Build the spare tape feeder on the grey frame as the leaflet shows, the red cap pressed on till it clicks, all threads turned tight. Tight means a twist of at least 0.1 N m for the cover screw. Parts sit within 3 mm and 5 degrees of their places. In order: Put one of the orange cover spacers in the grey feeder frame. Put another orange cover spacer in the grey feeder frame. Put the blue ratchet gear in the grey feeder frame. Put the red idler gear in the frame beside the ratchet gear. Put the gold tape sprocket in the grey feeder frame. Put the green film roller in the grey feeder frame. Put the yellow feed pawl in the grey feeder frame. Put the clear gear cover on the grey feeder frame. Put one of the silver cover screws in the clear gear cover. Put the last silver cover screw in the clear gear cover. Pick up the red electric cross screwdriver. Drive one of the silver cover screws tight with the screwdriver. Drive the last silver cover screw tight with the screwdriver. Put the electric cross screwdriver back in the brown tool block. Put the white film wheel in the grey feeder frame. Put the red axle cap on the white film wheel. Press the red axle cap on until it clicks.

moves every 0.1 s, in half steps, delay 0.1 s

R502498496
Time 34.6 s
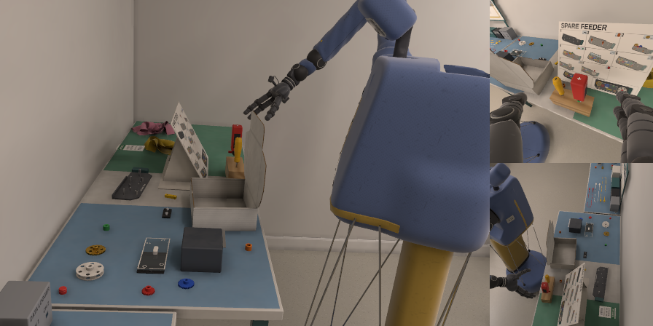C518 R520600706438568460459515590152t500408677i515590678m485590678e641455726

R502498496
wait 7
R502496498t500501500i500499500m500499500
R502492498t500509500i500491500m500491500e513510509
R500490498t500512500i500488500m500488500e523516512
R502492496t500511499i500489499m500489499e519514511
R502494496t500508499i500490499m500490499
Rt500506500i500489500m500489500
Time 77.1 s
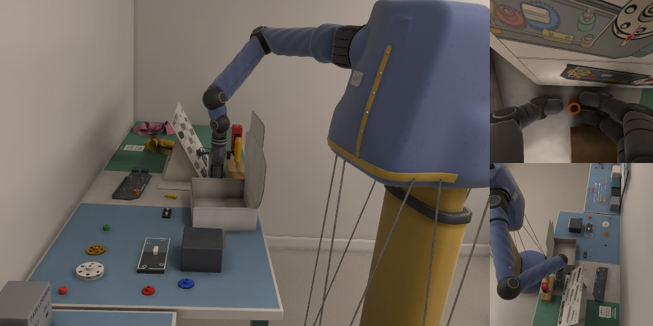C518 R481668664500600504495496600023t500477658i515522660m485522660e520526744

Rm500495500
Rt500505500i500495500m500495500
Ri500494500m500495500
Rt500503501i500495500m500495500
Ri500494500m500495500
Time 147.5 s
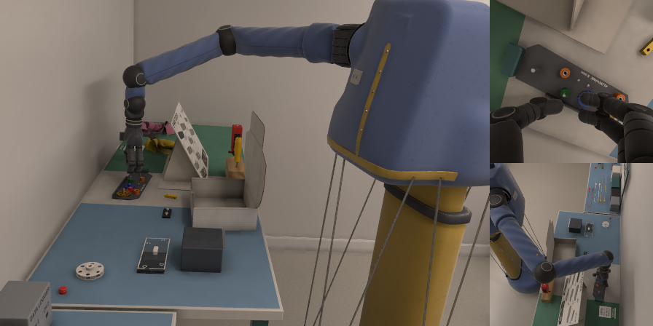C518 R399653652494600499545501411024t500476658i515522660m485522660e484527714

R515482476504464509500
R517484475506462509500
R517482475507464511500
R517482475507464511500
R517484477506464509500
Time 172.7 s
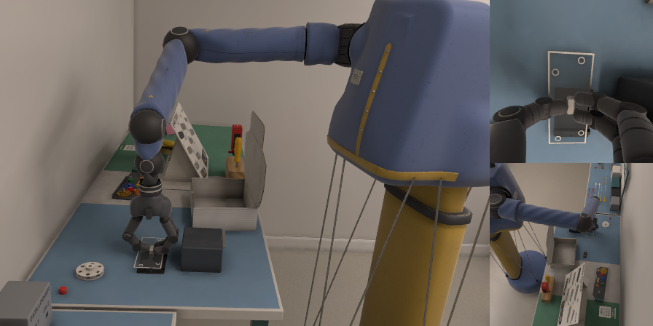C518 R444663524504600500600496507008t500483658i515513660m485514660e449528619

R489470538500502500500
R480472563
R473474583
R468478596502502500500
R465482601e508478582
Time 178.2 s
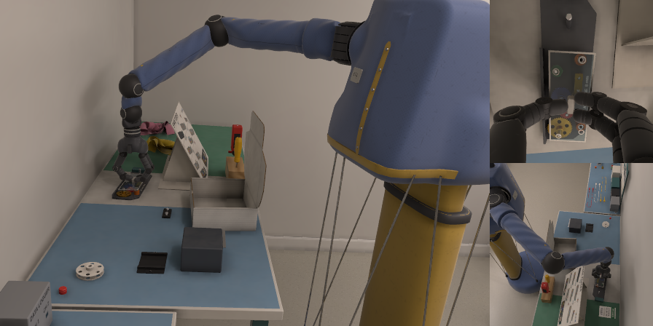C518 R404660643504600497600496497007t500483659i515513660m485513660e474518702

hold
R503498497
hold
R503498497
hold
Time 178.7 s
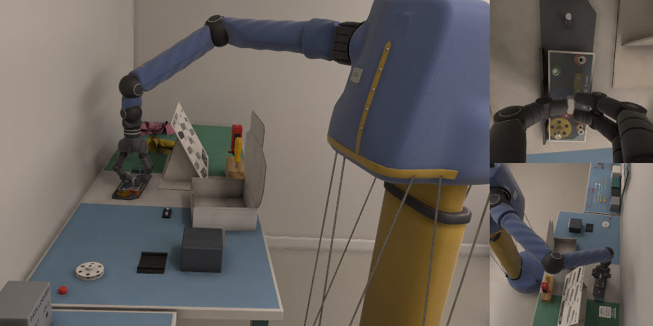C518 R404660643504600497600496497007t500483659i515513660m485513660e474518702

R503498497
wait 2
R504496499
hold
R502498501
hold
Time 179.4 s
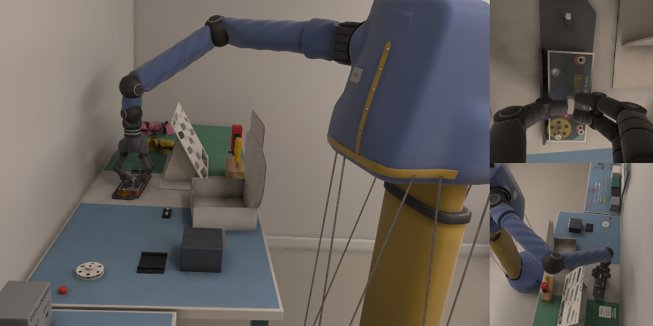C518 R404661643504600497600496497007t500483659i515513660m485513660e474518702

R502498500
R501496498
R501496496
R501496496
hold
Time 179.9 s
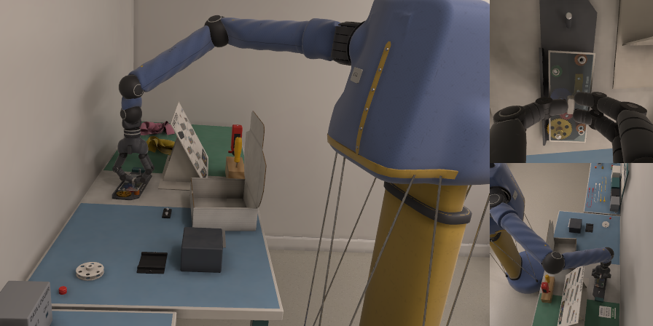C518 R404661643504600497600495497007t500483659i515513660m485513660e474519701

R503496497
hold
hold
R504498499
R504500499
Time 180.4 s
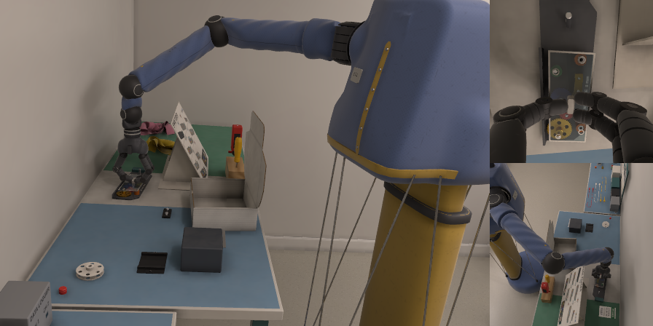C518 R404661643504600497600496497007t500483659i515513660m485513660e474519701

R504502499
R501502498
R501502498
hold
hold
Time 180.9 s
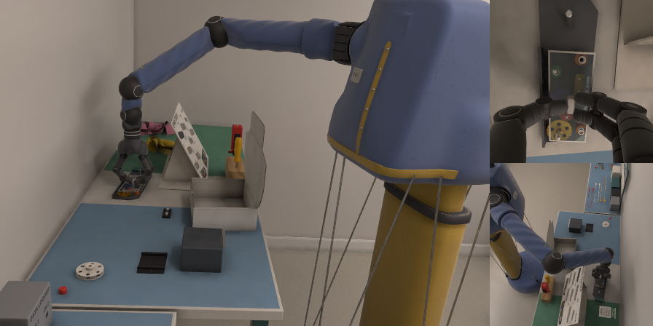C518 R404662643504600497600496497007t500483659i515513660m485513660e474519701

R502496500
hold
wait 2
Rt500504498i500497499m500496498
Rt500502499i500499500m500498499
Rt500499500i500501500m500501500
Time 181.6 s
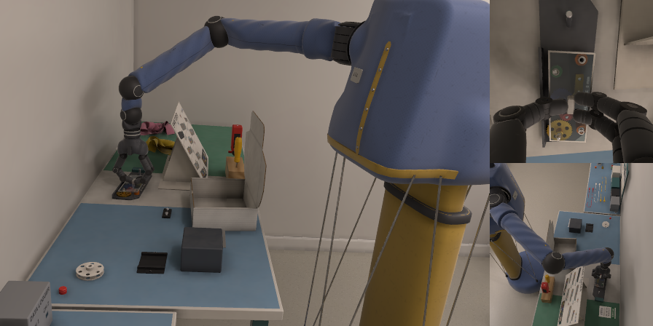C518 R404662643504600497600496497007t500483659i515513660m485513660e474519701

Rt500498500i500502500m500502500
Rt500497500i500503500m500503500
hold
Ri500502500m500502500
hold
Ri500501500m500501500
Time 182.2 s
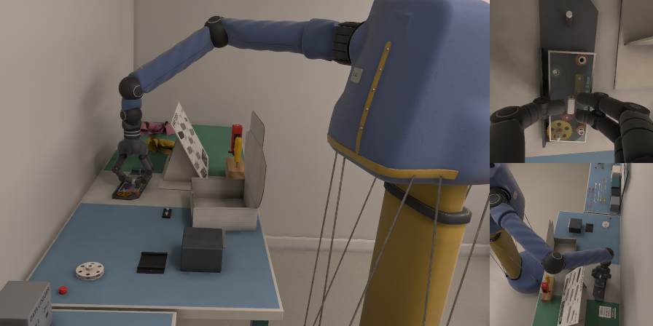C518 R404662643504600497600496497014t500480659i515517660m485517660e474519701

R503492497
R503484497t500501500
R503470497
R507460494500502502500
R519456479501506506500
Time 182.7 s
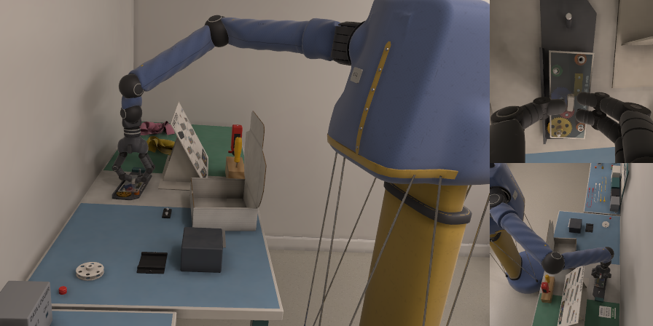C518 R404659642504600497600496497014t500480659i515518660m485518660e474518702

R533458459503512512500
R546468437502518518500
R559476420499522523500e512500514
R567488411497524523500e503506505
R568492407495526522500e497512495
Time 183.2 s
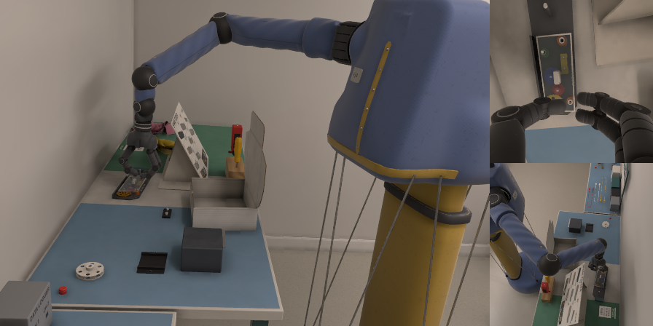C518 R413651630491600499598508485014t500481659i515518660m485518660e478515707

R566500408494526510500e482518478
R564502410493526498500
R564506408493526487500e461512444
R566510410495526479500e458512436
R559508413498524476500
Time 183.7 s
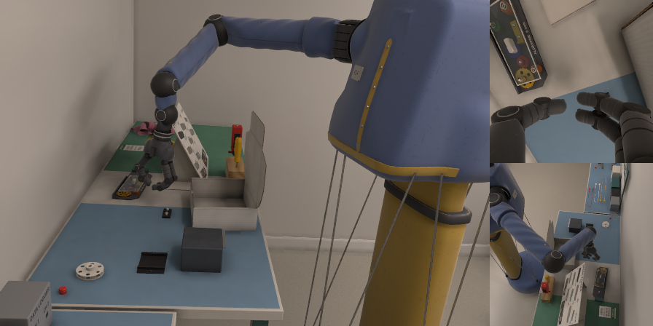C518 R430651606485599498591512461014t500481659i515518660m485518660e472518699

R553508421500522475500
R541518440502518481500
R528520464501510489500
R514518482501504494500
R505512495
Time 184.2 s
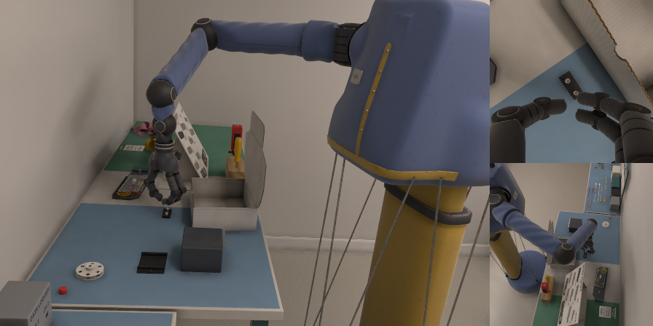C518 R442656589502600499584497446014t500481659i515518660m485518660e463523682

R501504498
hold
hold
hold
hold
hold
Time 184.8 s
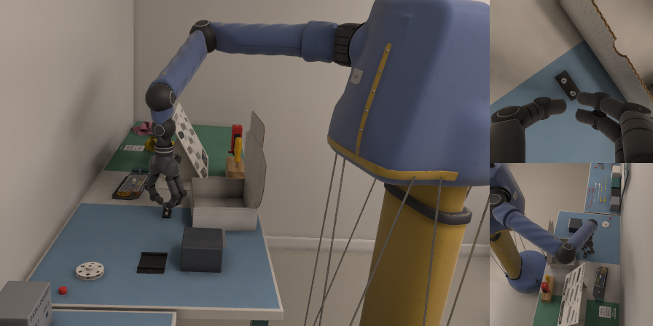C518 R442658588503600498584496445014t500481659i515518660m485518660e463524682

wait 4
R504504499
R505510497
R505518497
R505522497e499512496
R507526496e499514494
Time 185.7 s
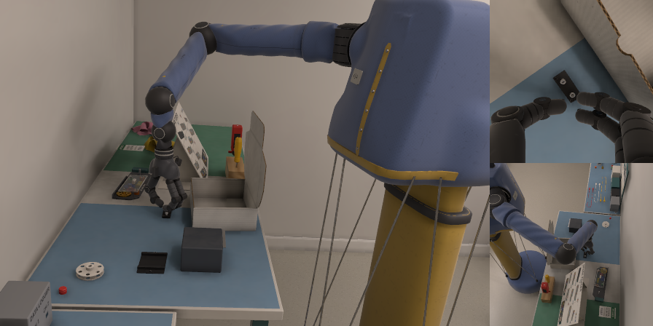C518 R442661588503600499584496445014t500481659i515518660m485518660e462525681

R505522497e499512496
R506518499
R502510500
R502504500
hold
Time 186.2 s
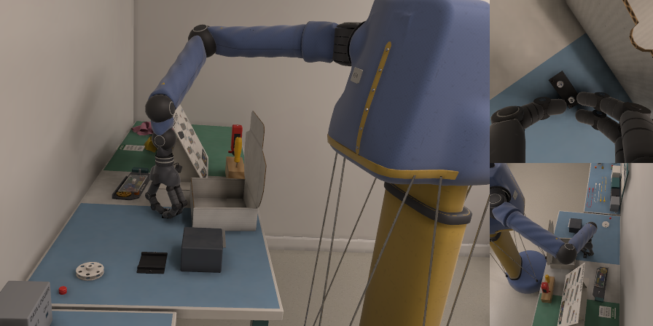C518 R443666588503600499584496446014t500481659i515518660m485518660e462528680

hold
Rt500505500i500495500m500495500
hold
Rt500505500i500495500m500495500
Rt500504500i500495500m500495500
Rt500504500i500495500m500495500
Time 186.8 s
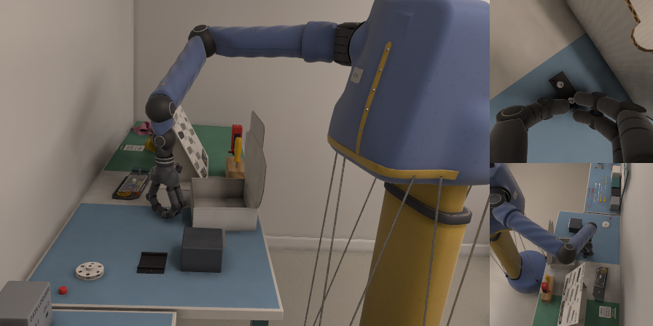C518 R443666588503600499584496445004t500486659i515513660m485513660e462528680

Rt500499500i500499500m500495500
Rt500500498i500499498m500500499
Rt500502498i500497498m500500499
Rt500503498i500498499
Ri500498499m500499499
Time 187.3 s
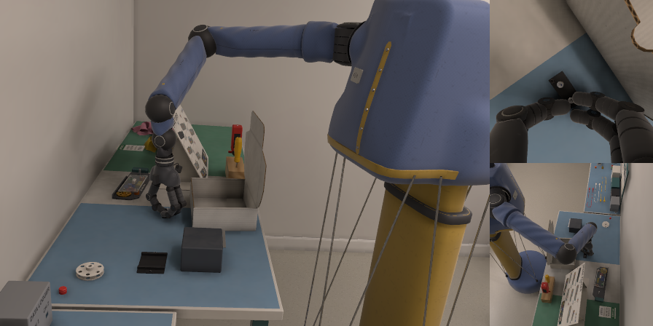C518 R443666588503600499584496445000t500488658i515511660m485509659e462528680

Ri500497499
hold
hold
R504494499
R502488500
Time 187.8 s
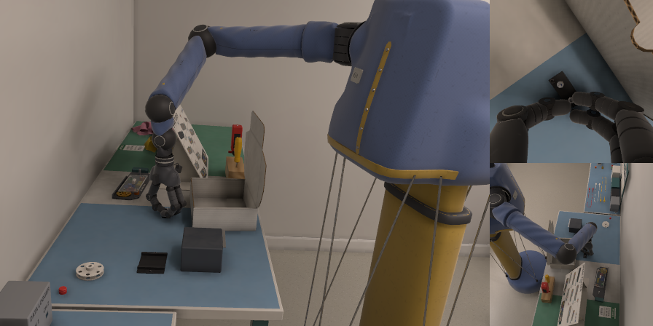C518 R443666588503600499584496445000t500488658i515510660m485508659e462528680

R497478505
R489470513
R475462531500502500500
R460460547
R445462563500502500500e521474542
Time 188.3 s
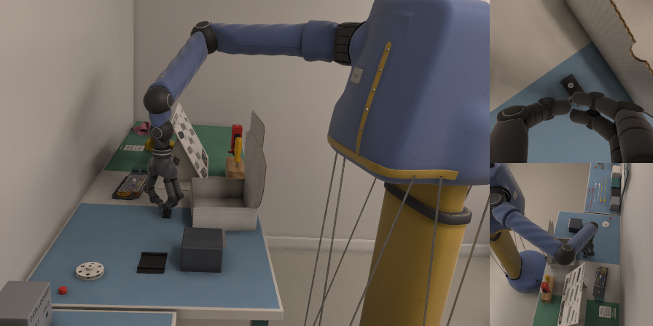C518 R439660593503600498583496445000t500488658i515510660m485508659e464525683

R437466571e520474538
R432468576500502502500e520480538
R434474576500504502500e519486536
R432482576
R434488574500502500500
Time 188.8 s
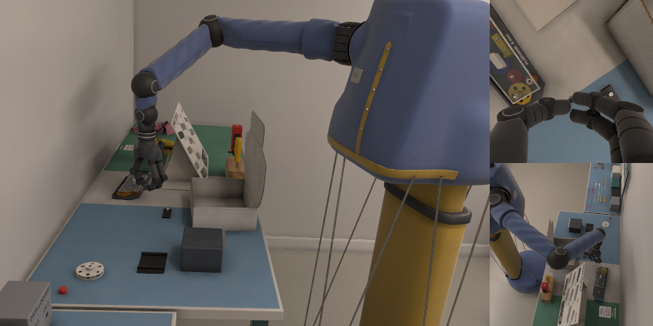C518 R421653612503600498582496443000t500488658i515510660m485508659e469519694

R442498566
R455506550502502501500
R472508529
R489506513
hold
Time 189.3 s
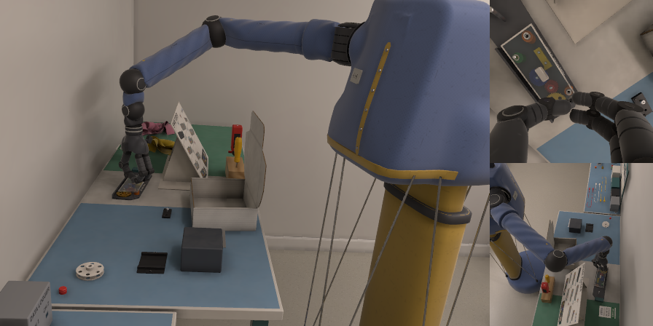C518 R409654626503600498581496442000t500488658i515510660m485508659e472519698

R502498500
hold
hold
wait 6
R502500500
R502506500
